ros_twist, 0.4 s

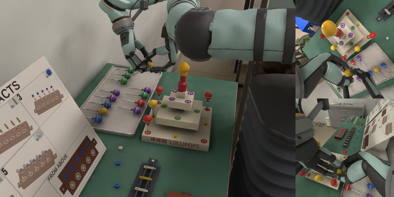R 465 -137 975, -66 -13 -74, 21 92 -34, 18, tips 13 24 104, 20 54 106, 6 55 105. L 454 -138 972, 80 -13 -59, 60 13 79, 21, tips 12 -20 105, 20 -54 106, 5 -54 105. Base. Camera 403 713 1398, 6 -84 -54, -100 -8 2

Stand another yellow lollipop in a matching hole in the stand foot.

right_twist: {linear: {x: 0.000, y: 0.001, z: 0.000}, angular: {x: -0.02, y: -0.01, z: 0.00}}
right_gripper: {position: 0.021}
right_thumb: {thumb_x: -0.004, thumb_y: -0.035, thumb_z: 0.010}
right_index: {index_x: 0.003, index_y: 0.021, index_z: 0.005}
right_middle: {middle_x: 0.000, middle_y: 0.020, middle_z: 0.005}
left_twist: {linear: {x: 0.000, y: 0.000, z: 0.000}, angular: {x: 0.00, y: 0.00, z: 0.00}}
left_gripper: {position: 0.003}
left_thumb: {thumb_x: 0.000, thumb_y: -0.036, thumb_z: -0.009}
left_index: {index_x: -0.002, index_y: 0.017, index_z: -0.005}
left_middle: {middle_x: 0.001, middle_y: 0.016, middle_z: -0.006}
cmd_vel: {linear: {x: 0.000, y: 0.000}, angular: {z: 0.000}}
